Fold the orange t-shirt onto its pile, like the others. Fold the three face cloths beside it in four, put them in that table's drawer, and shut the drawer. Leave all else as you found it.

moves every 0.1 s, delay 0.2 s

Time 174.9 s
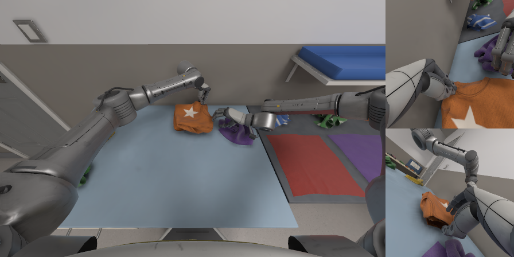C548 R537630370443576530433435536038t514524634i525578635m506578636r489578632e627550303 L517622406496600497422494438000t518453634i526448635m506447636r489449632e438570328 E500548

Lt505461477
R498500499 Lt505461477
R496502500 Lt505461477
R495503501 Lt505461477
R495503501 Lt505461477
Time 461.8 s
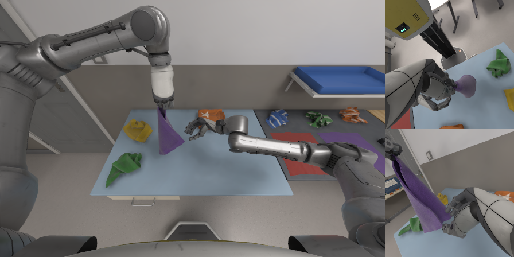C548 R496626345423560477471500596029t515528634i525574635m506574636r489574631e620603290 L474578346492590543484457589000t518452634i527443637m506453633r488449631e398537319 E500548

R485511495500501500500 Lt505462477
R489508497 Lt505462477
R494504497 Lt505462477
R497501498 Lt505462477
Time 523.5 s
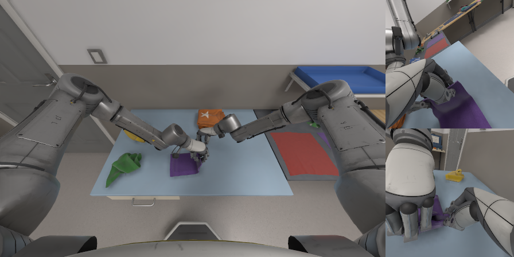C548 R512662353479592467414499552000t517541635i528557636m505548633r489551632e601560320 L511660330507600493400507493004t518456632i524437635m507435636r489439632e415558326 E500548

R482493498504488490500t503525490 L488496498500499496500t501487495
R482494498504487490500t503524490 L487497497500499496500t501487495i499509497
R481495497504487490500t503524490 L487497497500499496500t501487495
R481496497503488491500t503524490 L486497497500498496500t501487495
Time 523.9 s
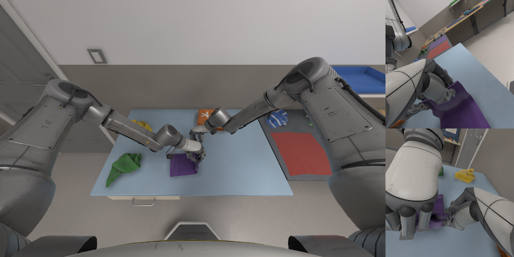C548 R506659353499596470407510536000t517541635i528557637m505548633r489551632e584548327 L507659329512599493401512491003t518456632i524437635m507435636r489439632e407560323 E500548

R481497497503489491500t503525490 L485498497500499495500t501487495i499509497
R481499497502490491500t503525491 L484500496500499495500t501486495
R479500496501491492500t503525491 L482502497500499495500t501486495r500502500
R478502496501492492500t503525490 L480503497499500494500t501486495
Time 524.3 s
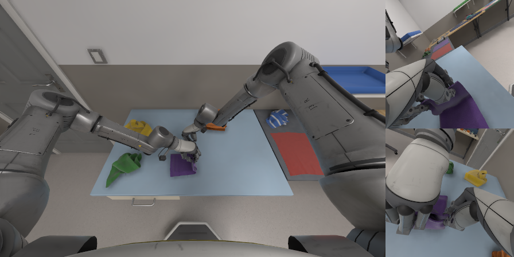C548 R499658352516596476404521520000t517541635i528556636m505548633r489551632e564539330 L501658328519598494402518490002t518456632i524439634m507437635r489440631e397565317 E500548

R478504496501492492500t503525490 L479504497500500494500t501486495i499508497m500507498r500502500
R479505496501492492500t503525490e461508494 L479505497500500494500t501487495
R480505496501493492500t503524490e471514495 L481506496500500494500t501486495r500502499
R482506497501494493500t503524490e473517495 L483507497500500494500t501486494i499509497m499507497r500503499
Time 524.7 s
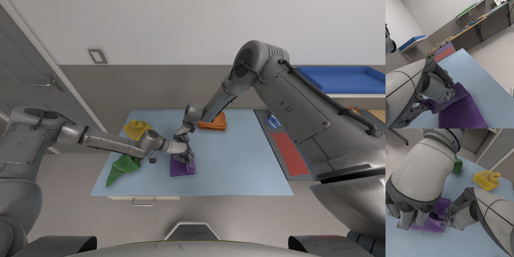C548 R490660351530593480406532509000t517541635i528557636m505548633r489551632e545537328 L493659327527596494404526489001t518455633i524439635m507437635r489440632e386572308 E500548

R483508497501496494500t503524490e476519495 L484509497500500495500t501486494
R483510497501497494500t503525490e477521494 L484511497500500495500t501486495
R484512497501498494500t503525490e479525494 L485512497500500494500t501486495e494512488
R485514497501498494500t503525490e481528493 L485514497500500494500t501486494m500507497e492524478
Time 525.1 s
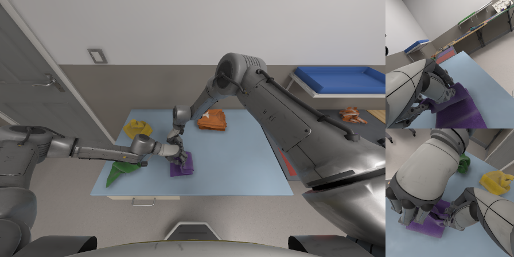C548 R482664350542589484410543502000t517541635i528556636m505548633r489551632e531544326 L484664326536593493407535490000t518455633i525440635m506437636r489441632e377582296 E500548

R489512497501498495500t503525490e485525494 L488512497500499496500t501486494
R492508498501498496500t503525490e489521495 L491511497500499498500t501486494
R497503499t503525490 L497504499t501486494
R500501499t503525490 L500501498t501486494
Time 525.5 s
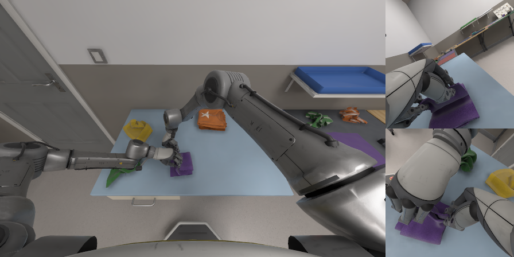C548 R477669350549586486413550500000t517541635i528556636m505548633r489551632e525553323 L480669326542590493410542489000t518455633i525439635m506437636r489441632e374590289 E500548

Rt503525490 L501500499500500500500t501486494
Rt503525490 Lt501486494
Rt503525490 Lt501485494
Rt503525490 Lt501485494
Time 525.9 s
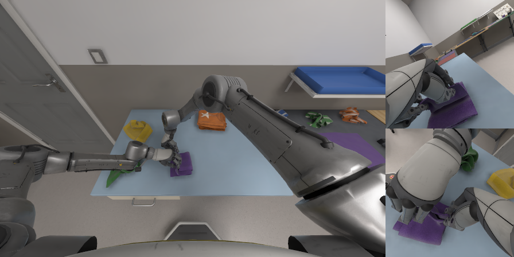C548 R476670350550586486413550500000t517541635i528556636m505548633r489551632e524554323 L479670326543590493410542489000t518455632i525439635m506437636r489441632e374591288 E500548

Rt503525490 Lt501485494
R503499499t503525490 L502498499t501485494
Rt503525490 L503498499t501485494
Rt503525490 Lt501485494
Rt503525490 Lt501485494
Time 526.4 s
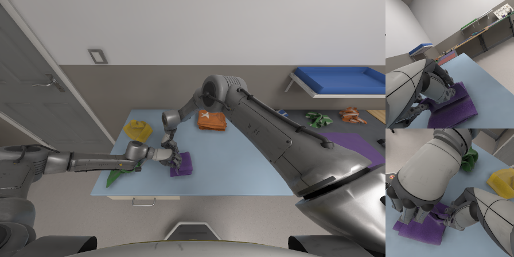C548 R477670350550586486413550500000t517541635i528556636m505548633r489551632e524554323 L479670326543590493410542489000t518455632i525439635m506437636r489441632e374591288 E500548

Rt503525490 Lt501485494
Rt503525490 Lt501485494
R501500499t503525490 L500501499t501485494
R499502499500500499500t503525490 L499503498500500499500t501485494
R497505498501500498500t503525490e496516498 L497505498t501485494
R495507498501499498500t503525490e495519497 L495508498500500498500t501485494
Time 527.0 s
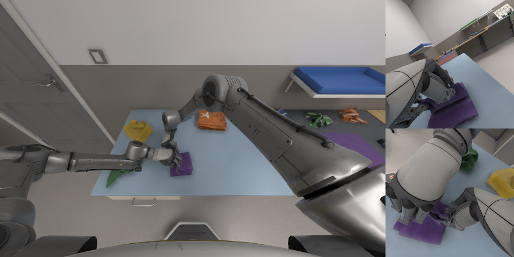C548 R477670350550586486413550500000t517541635i528556636m505548633r489551632e524554323 L479670326543590493410542489000t518455632i525439635m506437636r489441632e374591288 E500548

R494509498501499498500t503525490e493520495 L494510497500500498500t501486494
R493509498501499498500t503525490e491522494 L494510497500500498500t501486494
R494509499501500498500t503525490 L494509497501500498500t501485494
R494509498501500498500t503525490 L494509498501500497500t501485495
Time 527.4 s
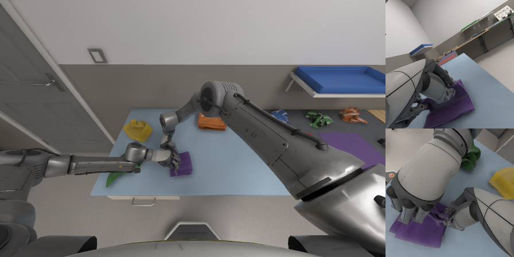C548 R474673349553584487415553500000t517541635i528556636m505548633r489551632e521561321 L477673325545589493411545489000t518455632i525439635m506437636r489441632e374594285 E500548

R495508498501500498500t503525490 L494509498t501486495
R495506498t503525490 L496507498500500499500t501486494
R498503499501499499500t503525490 L498504498t501485494i498510496m500508497
R500501499t503525490 Lt501485494r500504498
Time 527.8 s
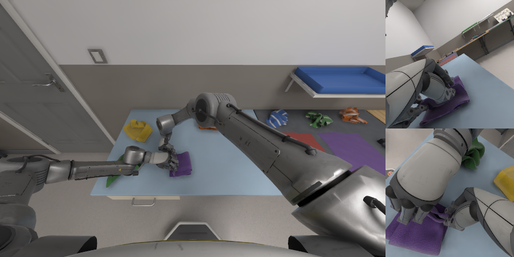C548 R471677349555583487417556500000t517541635i528556636m505548633r489551632e518567319 L474677325549587494413548490000t518455633i525439635m506437636r489441632e374598282 E500548

Rt503525490 L500500499500500500500t501485494
Rt503525490 Lt501485494
Rt503525490 Lt501485494r500503499
Rt503525490 Lt501485494
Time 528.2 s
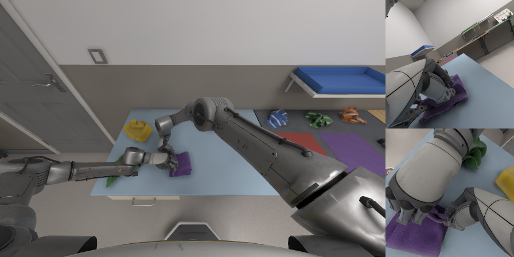C548 R471678349556582488417556500000t517541635i528556636m505548633r489551632e518568319 L474678325549587494413548490000t518455633i525439635m506438636r489441631e374599282 E500548

Rt502522492i495488495m500501500r500502500 Lt501488495i499508497m500506497r500501499
Rt501509496i497498498m501509501r500509500 Lt499499499i499500499m500500498r500496500
Rt499495498i498510499m501516502r500514501 Lt498511501i500492500m500493499r500491500
Rt498489499i499514500m501519502r500518501 Lt497515502i500489501m500491500r500490500
Rt498488500i498513499m500517502r500512500 Lt497517502i500489501m500492500r500490500
Rt498491500 Lt498509501i500492501m500495500r500494500
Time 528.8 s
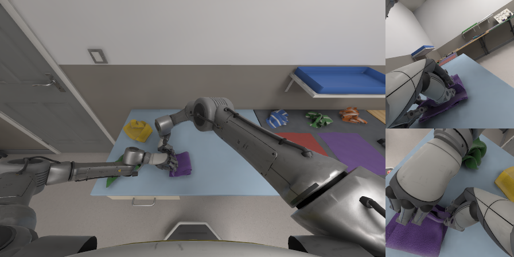C548 R471678350556582488417556500001t517541634i526560636m506555634r489559632e518568319 L474678325549587494413548490004t518456633i524438634m506435635r489437631e374599282 E500548

Rt500497500i499502499m500503500r500502499 Lt500503500i500498500m500499500
Rt500501500i500499500 Li500501500
Lt500499500m500501500
hold
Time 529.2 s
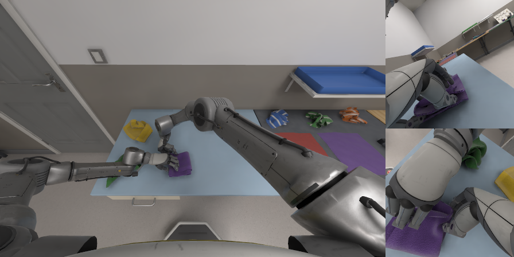C548 R471678349556582489417556500026t515530634i525572635m506571635r489571631e518568318 L474678325549587494413548490027t515471634i525427636m506427635r489427631e374599282 E500548

Ri500499500
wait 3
R498498498500500502500e505510501 L498498499500500502500
R495496498499501504500 L495496499500500504500
R494494499499501506500 L492494499500500505500
R493492499500501507500 L491492499500500506500
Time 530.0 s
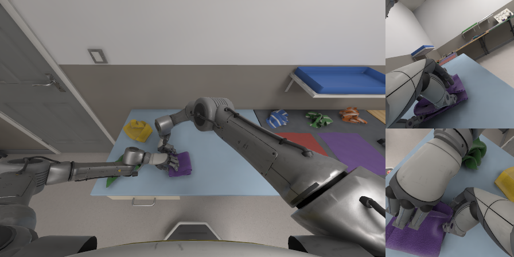C548 R470678349554583488416555500024t515531634i525571635m506571635r489571631e520569319 L473678325547588494412547490026t515470634i525428636m506428635r489427631e373597283 E500548

R493490499501501508500e513496506 L491490499500500508500
R493487499501502508500e515496507 L492489499500500509500
R496486500501502509500 L493487499500500509500
R497485501501502509500 L494486498500500508500
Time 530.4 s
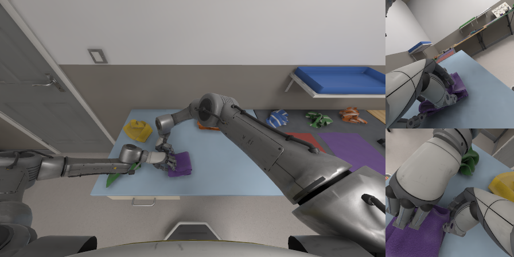C548 R466675349547588488412547501024t515531634i525571635m506571635r489571631e523567321 L469675325540591494409539490026t515470634i525428636m506428635r489427631e371591284 E500548

R499485500500502508500e519494507 L495486498499500508500
R500485500500503507500e518497507 L497487498499500507500
R501485500501503507500e519497507 L497486499500500507500
R501484501501502507500e519497506 L498485499500500507500
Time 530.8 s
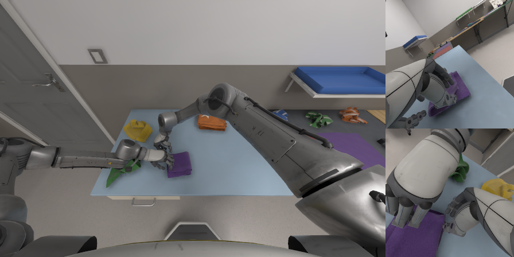C548 R464669350534593487406535504024t515531634i525571635m506571635r489571631e532561326 L465670324527596493404526489026t515470634i525428636m506428635r489427631e370577290 E500548

R501484501501502507500 L499485498500501507500
R501484501500503507500 L499486498500501506500
R502487500500502505500 L499488499500500505500
R502490499500501504500 L500490499500500504500
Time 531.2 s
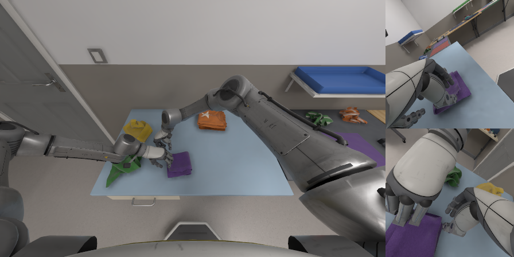C548 R463663351525596488404526508024t515531634i525571635m506571635r489571631e539558328 L464664324519598494402518489026t515470634i525428636m506428635r489427631e370568294 E500548

hold
L501498498500500501500
hold
L501499499
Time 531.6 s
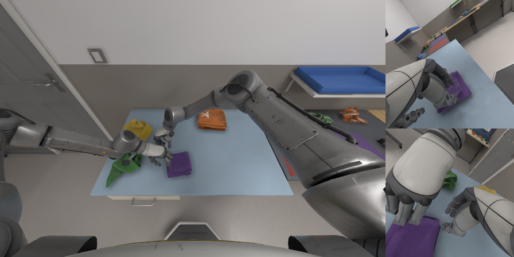C548 R463659351519597487403521510024t515531634i525571635m506571635r489571631e543556329 L463661324513599494401512490026t515470634i525428636m506428635r489427631e372560297 E500548

R502498499500501500500
R509495498501504501500 L500496499499497501500
R517490496501508501500 L499493499499492503500
R526486493501512502500 L497489499499488504500
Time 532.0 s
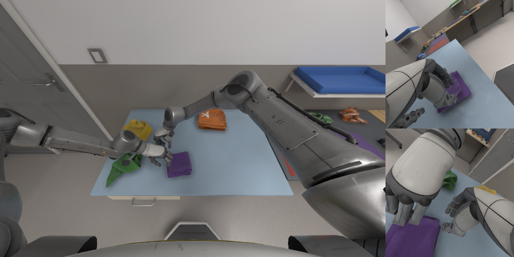C548 R463659351519597487403521511024t515531634i525571635m506571635r489571631e543556329 L463661324513599494401512489026t515470634i525428636m506428635r489427631e372560298 E500548

R533483491501515502500 L497487498499485505500
R537483490500516502500 L496486499499484505500
R537483490500516502500 L496487499498484505500
R537486490500516502500 L496488499498484505500
